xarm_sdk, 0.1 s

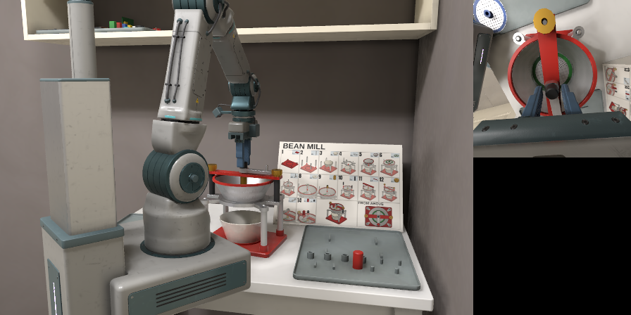R 387 192 250, 0 0 -100, 87 49 0, 32. Base. Camera -402 -861 495, 58 80 -17, 81 -59 0
arm.set_servo_cartesian([387.1, 192.3, 249.8, -179.7, 0.0, 119.5])
arm.set_gripper_position(245)
base.move(0.0, 0.0, 0.0)

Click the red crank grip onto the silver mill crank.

arm.set_servo_cartesian([390.1, 183.9, 271.2, -179.9, 0.1, 118.8])
base.move(0.0, 0.1, 0.0)
